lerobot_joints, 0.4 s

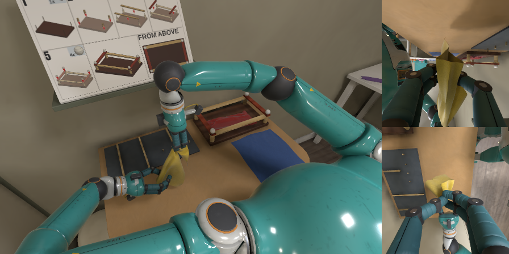R joints 150 5 -71 56 -66 100 84, 362 231 265, 1 0 -100, -100 -5 -1, 0, tips 0 -4 143, 12 2 144, -12 5 145. L joints 110 119 -114 117 -6 60 -26, 356 287 108, 7 -92 -39, 100 7 1, 5, tips 0 15 145, 12 -7 146, -12 -6 146. Torso joints 379. Base. Camera -29 322 719, 68 -24 -69, -36 -93 -3
{"right_j1.pos": 150.1, "right_j2.pos": 4.6, "right_j3.pos": -71.2, "right_j4.pos": 55.6, "right_j5.pos": -65.7, "right_j6.pos": 100.4, "right_j7.pos": 84.3, "right_grip.pos": 0, "right_thumb_x.pos": 0.0, "right_thumb_y.pos": -3.6, "right_thumb_z.pos": 142.6, "right_index_x.pos": 11.5, "right_index_y.pos": 2.4, "right_index_z.pos": 144.4, "right_middle_x.pos": -11.5, "right_middle_y.pos": 4.5, "right_middle_z.pos": 144.8, "left_j1.pos": 110.3, "left_j2.pos": 119.0, "left_j3.pos": -114.2, "left_j4.pos": 116.7, "left_j5.pos": -6.4, "left_j6.pos": 60.5, "left_j7.pos": -26.2, "left_grip.pos": 4, "left_thumb_x.pos": 0.0, "left_thumb_y.pos": 15.5, "left_thumb_z.pos": 144.9, "left_index_x.pos": 11.5, "left_index_y.pos": -7.3, "left_index_z.pos": 146.2, "left_middle_x.pos": -11.5, "left_middle_y.pos": -6.4, "left_middle_z.pos": 146.2, "t1.pos": 379.2, "forward.pos": 0.0, "left.pos": 0.0, "turn_left.pos": 0.0}

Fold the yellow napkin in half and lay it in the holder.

{"right_j1.pos": 150.1, "right_j2.pos": 4.6, "right_j3.pos": -71.2, "right_j4.pos": 55.5, "right_j5.pos": -65.7, "right_j6.pos": 100.4, "right_j7.pos": 84.3, "right_grip.pos": 0, "right_thumb_x.pos": 0.0, "right_thumb_y.pos": 1.9, "right_thumb_z.pos": 140.2, "right_index_x.pos": 11.5, "right_index_y.pos": -2.1, "right_index_z.pos": 142.1, "right_middle_x.pos": -11.5, "right_middle_y.pos": -2.3, "right_middle_z.pos": 141.8, "left_j1.pos": 110.1, "left_j2.pos": 120.0, "left_j3.pos": -113.1, "left_j4.pos": 115.7, "left_j5.pos": -7.5, "left_j6.pos": 62.2, "left_j7.pos": -24.7, "left_grip.pos": 4, "left_thumb_x.pos": 0.0, "left_thumb_y.pos": 15.4, "left_thumb_z.pos": 144.8, "left_index_x.pos": 11.5, "left_index_y.pos": -6.9, "left_index_z.pos": 146.2, "left_middle_x.pos": -11.5, "left_middle_y.pos": -5.4, "left_middle_z.pos": 145.4, "t1.pos": 379.2, "forward.pos": -0.1, "left.pos": 0.0, "turn_left.pos": 0.0}
